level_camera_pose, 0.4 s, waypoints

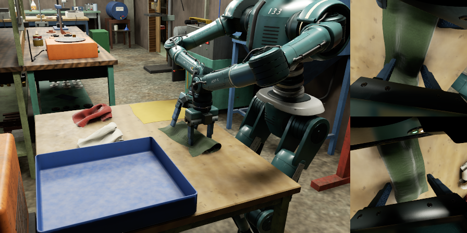R 43 485 1125, -32 94 -13, -82 -35 -46, 94. L 98 502 1033, -1 100 0, 88 1 47, 66. Base. Camera 518, 1 37 93, 100 -2 0
R511621531468594487418465454094 L525625508499600500588501547066 B500500500

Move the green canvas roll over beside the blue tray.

R511621532467594487419465454091 L524625508499600499589501547066
